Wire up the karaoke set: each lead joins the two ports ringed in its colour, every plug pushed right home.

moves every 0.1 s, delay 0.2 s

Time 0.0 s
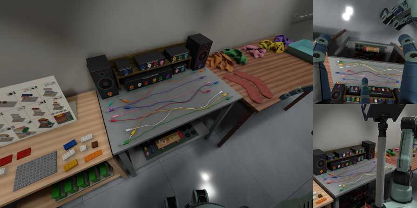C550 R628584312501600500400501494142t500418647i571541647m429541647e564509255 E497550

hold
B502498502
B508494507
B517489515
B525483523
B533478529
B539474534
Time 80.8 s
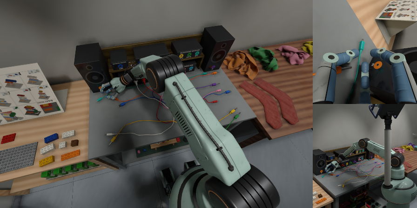C558 R422663372418555482456461581028t500478646i519511646m481511647e508575324 E485558

R493500499
R485500498
R479502496
R475505495
R479511496
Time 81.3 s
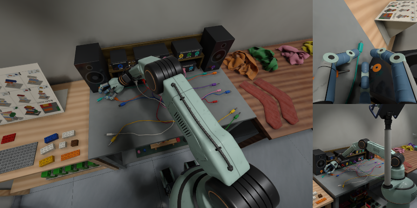C558 R418663371418554482456461581028t500478646i519511646m481511647e506576324 E485558

R486514498
R492515499500501500500
R497514499
R499511500
R500508500
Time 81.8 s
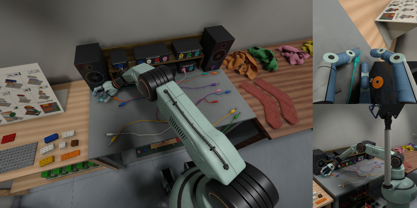C558 R409668369418555482456461581028t500478646i519511646m481511647e501585322 E485558

R500504500
Rm498499500
hold
Rt500499501
Rt500503501i496498500m502496501
hold
R500503500t500504500i496498500m503496500
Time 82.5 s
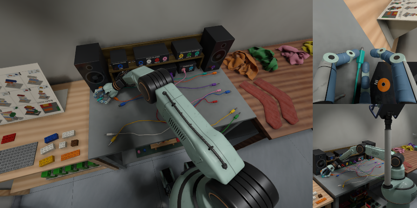C558 R408672369418554483457461581026t500479646i519511646m483512646e501588323 E485558

R500504500t500505500i496498500m504496500
R500504500t500505500i496498500m504496500
Rt500499500i496497500m499499500
Ri496497500
Rt500497500i496497500
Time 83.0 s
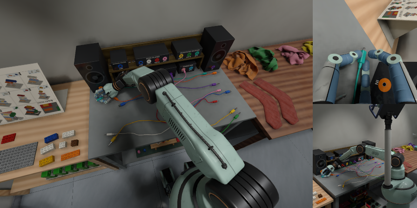C558 R408672369418554483457461581015t500485647i513508646m487510647e501588323 E485558

Ri496498500
Ri496498500
Ri496497500
Rt500498501i497498500m499498500
Rt500502499i496498497m503496498
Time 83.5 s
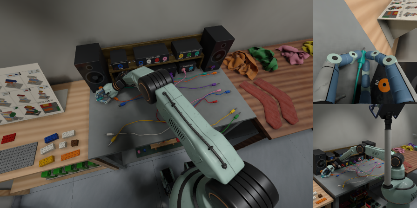C558 R408672369418554483457461581011t500484646i508505647m487510646e501588323 E485558

R501502500t500505498i493496495m507493496
R505497500t500506497i492496494m508493495
R511490500500501500500
R521482499500505501500t500505498i496497497m506495497
R531480497500509500500t500504499i498498499m504497499
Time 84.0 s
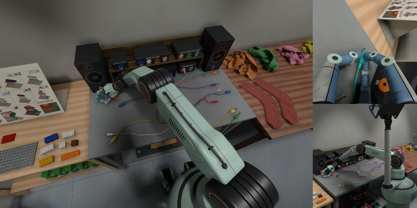C558 R409672369418555483457461581007t500485645i504503645m488508645e501587323 E485558

R540479497500514500500
R545480498500516501500t500505498i497498498m505496498
R548482499500517501500i497498498m504496498
R549484500500518500500m505496497
R549485501500518500500t500506497i496497497m506495496
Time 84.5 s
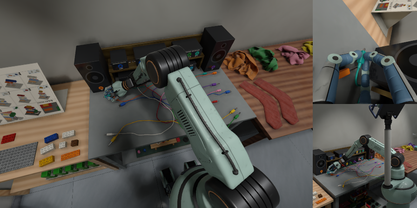C558 R427661369415553500475460588007t500485646i505502645m488508646e510562321 E485558

R548486503500517501500t500507497i495497497m507495496
R548487505501517501500
R549488506501518500500
R548489507500517500500
R547490509500517501500
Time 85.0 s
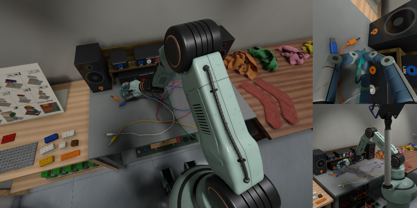C558 R455653371419551529506459591006t500485646i504502645m489508645e523544316 E485558

R547491511501518501500
R547492512501518500500
R548493514501518500500i497497498m506494497
R547495515501518500500
R547496517501518500500
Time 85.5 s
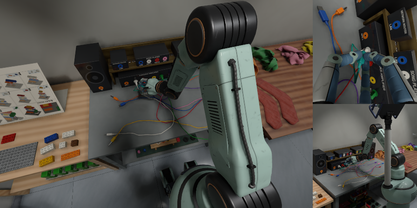C558 R482647377433550555537458583006t500485646i504502645m489508645e533535313 E485558

R546498518501518500500
R545499519501518500500
R545501520501518500500t500508496
R544503522501518500500
R544504523501518500500
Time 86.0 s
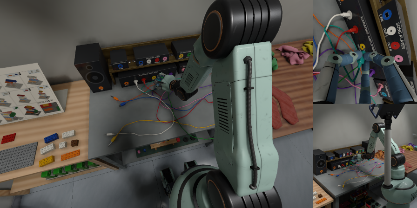C558 R508646387454548575562458566006t500485646i505502645m489508646e540533313 E485558

R544506523501518500500
R543507524502518500500
R542510524502518499500
R542512524501517499500
R541514523500512500500
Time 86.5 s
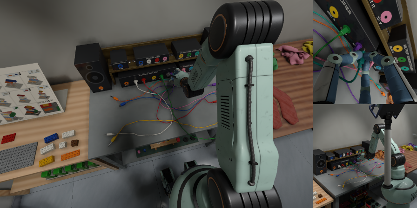C558 R534648400481546586581457541006t500485646i505502645m489508646e545537317 E485558

R542516522500506500500
R541517521
R539518520t500506497i498498499m505495497
R532517518t500505497i499498499m504496497
R525515516
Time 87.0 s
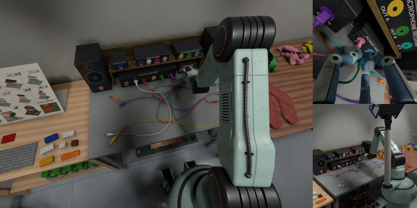C558 R557656413497546589587457525006t500485646i504502645m489508646e554547324 E485558

R515511515m504497498
R506508513i499499499
R501504508
hold
hold
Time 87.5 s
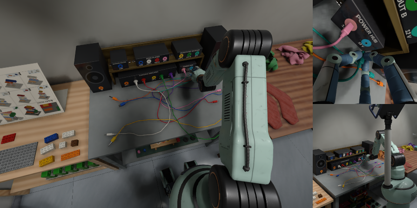C558 R569663421497546589586457525007t500485645i505502645m488508645e561557329 E485558

hold
R500501502500501500500
R500502504499502500500
R499502507498504500500
R498502508498504500500
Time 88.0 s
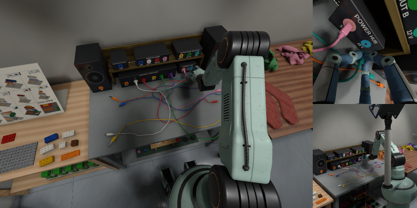C558 R569664423498546589587457524007t500485645i505502645m488508645e561557330 E485558

R497501509499503500500
R497500508499502500500
R498499507
R499499506
R499500503
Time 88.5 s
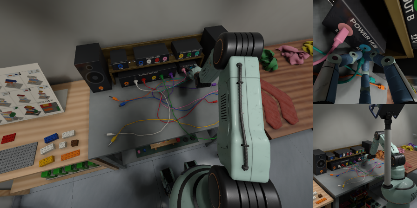C558 R568664427503549587588457521007t500485645i505502645m488508645e558558330 E485558

R499500502t500505498i499498499m506497497
Rt500506498i499497499m507496497
Rm507495496
Rt500507497i498496498m507495496
R499499503
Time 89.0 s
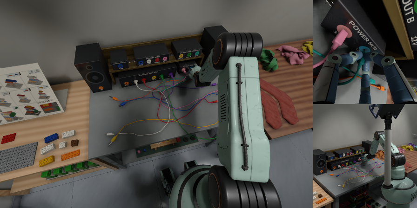C558 R567664428503549587588457521006t500486645i504502645m489508645e558559331 E485558

R499499505m507495497
R499499505i498497499
hold
hold
hold
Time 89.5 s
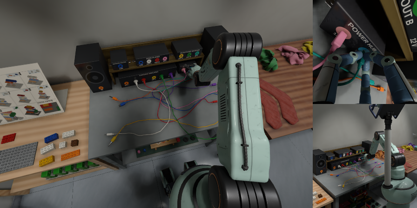C558 R567664429503549587588457521006t500486645i504502645m489508645e558559331 E485558

R499500504
R499501505
R499501505
hold
hold
R499501505
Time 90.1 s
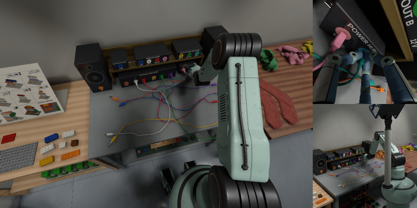C558 R567664429503549587588457521005t500486645i504502645m489508645e557559331 E485558

R499501506
R499500506
hold
hold
R499500505
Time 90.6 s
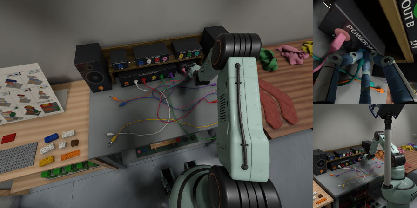C558 R567664430503549587588457521005t500486645i504502645m489508645e557559331 E485558

R499500506
hold
R499501506
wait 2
R500500502t500505498i499498499m506495497
R501500499t500502499i500499500m502498499
R501500499t500499500i501501500m499500500
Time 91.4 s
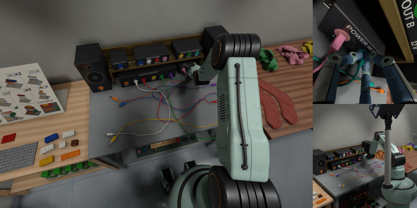C558 R567664430503549587588457521005t500486645i503502645m489509645e557560331 E485558

R500500499t500497500i502502500m497502500
R500500498t500497500i503502500m497502500
R501500497
Rt500498500m499500500
hold
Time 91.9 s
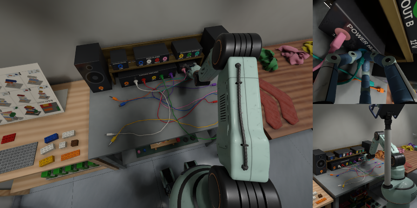C558 R567664429503549587588457521011t500483645i505503645m487510646e558559331 E485558

Ri504502500
Rt500500501i508505501m499500501
R500499499i508505501
R500495494t500499501i507504501m498500500
R501490488i504502501m499499500
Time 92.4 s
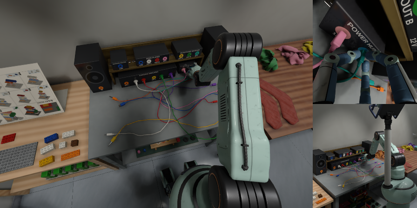C558 R567664429503549587588457521016t500481645i510506645m485510646e558559331 E485558

R498484478
R493481470500498500500m499500500
R487481466500491500500
R483482466499485500500t500498500i502501500m498501500
R480483465499482501500
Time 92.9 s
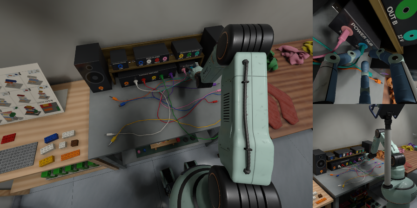C558 R566658419502548587588457522022t500481646i516510646m484510646e557550326 E485558

R478485465499481501500
R476487465499481501500
R475488467499481500500
R474489468500480500500
R473490468500480501500
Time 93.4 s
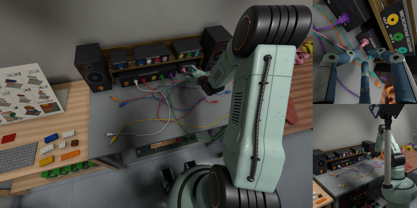C558 R554649400475549583577458548026t500479646i518511646m482511646e560538317 E485558

R472492469499481501500
R470492469499481500500
R469494469499481500500
R469495470499480500500
R468496472499480500500
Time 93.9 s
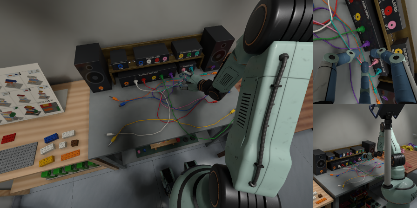C558 R539644382448550569555458572026t500479646i518511646m482511646e560531311 E485558

R467497472499481500500
R466499472499481500500
R466501473500481500500
R466502474500481500500
R466503475499481500500
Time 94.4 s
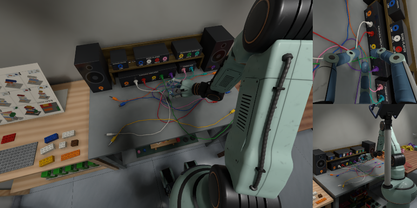C558 R520642365428552546526459587026t500479646i518511646m482511646e557528309 E485558

R465504476499481500500
R465506475499481500500
R466507476500481500500
R465508477500481500500
R465510477500482500500
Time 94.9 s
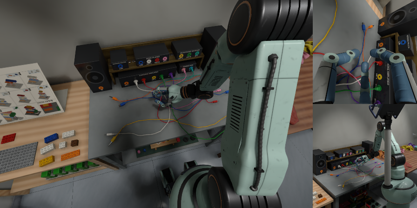C558 R501644350417552518494459591026t500479646i518511646m482511646e550530310 E485558

R465511477500482500500
R466512476499482499500
R467513476499481499500
R467513476500481500500
R467514475500482500500
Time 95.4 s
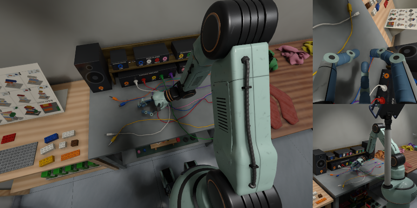C558 R481650336416553488462460583026t500479646i518511646m482511646e538535314 E485558

R468515476500483500500
R470515475500483500500
R473514476500484500500
R476512479501486499500
R479511481501488499500
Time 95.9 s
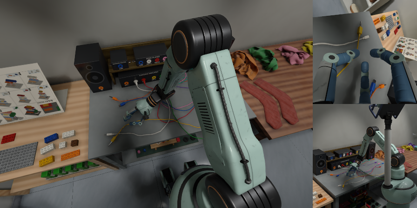C558 R464658322426554460436460566026t500479646i518511646m482511646e524544317 E485558

R483509484500490500500
R491505491
hold
R501500499500500500500
hold
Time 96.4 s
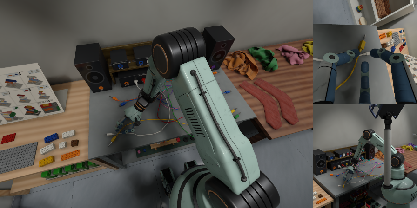C558 R454663312436555446424461551026t500479646i518511646m482511646e514550316 E485558

R499500500
R496499499500502497500
R493499496500504494500
R490500493501505491500
R486500492501507488500
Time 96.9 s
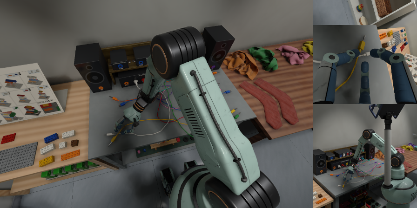C558 R453663311436557448424463553026t500479646i518511646m482511646e513549315 E485558

R484500491501508485500
R484500490501508485500
R484500490502508486500
R485500492502508487500
R487501492501507488500
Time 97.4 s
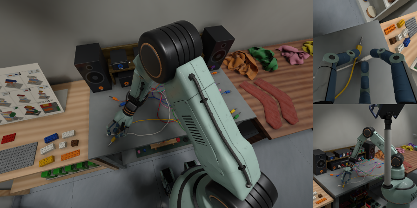C558 R445663307445572457425480563026t500479646i518511646m482511646e508542307 E485558

R488502493500506489500
R490503494500505491500
R492504495501504493500
R493507496501502495500
R493510496500501498500
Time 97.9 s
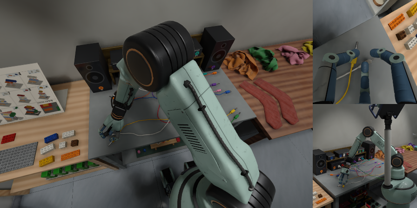C558 R439665303456582464430494571026t500479646i518511646m482511646e503539299 E485558

R496510498
R499508499
hold
R500501500
Rm498500501
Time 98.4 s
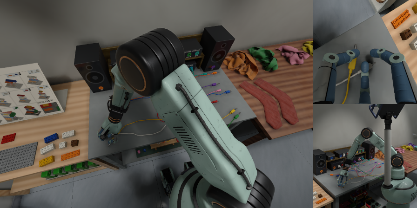C558 R436669302458584465431496573026t500479646i518511646m483510646e499542299 E485558

hold
Rm497501501
R500500502
R499500505
R499501508m496501501
R499501510
R499501511m495502502
R499501511
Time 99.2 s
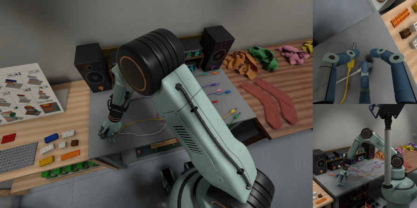C558 R436669304458584465431496573025t500479646i518511646m484510646e499543300 E485558

R499501511m494503503
R499501510
R499501509m493503503
R499501507
Rm492504502
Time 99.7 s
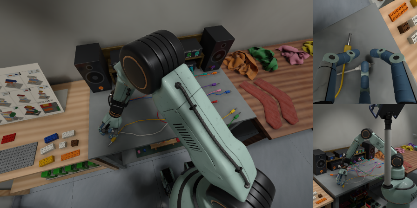C558 R436669310458584465431496573025t500479646i518511646m483510646e500544302 E485558

Rm492504503
hold
Rm491504503
R500501501m491505503
R502496501
R504490501500499501500m490505503
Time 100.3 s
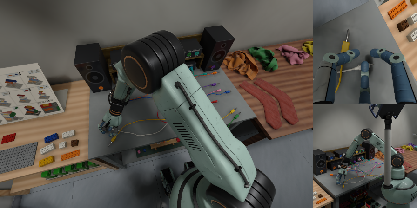C558 R435669311458584465431496573025t500479646i518511646m483510646e500545303 E485558

R507489500500497505500
R511491500499495509500m503498499
R514494501499493512500m506497498
R517495501499492513500m507497498
R518497502498492514500
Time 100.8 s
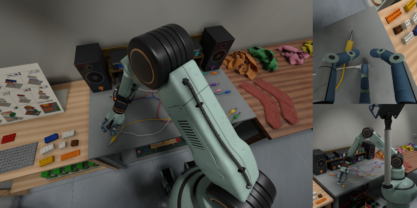C558 R439664312452579462428489569031t500479646i518511646m476514648e504542303 E485558

R518498502498491515500m502499499
R517499502499492515500
R517500501499493513500
R515501500499493511500
R512500501499494510500
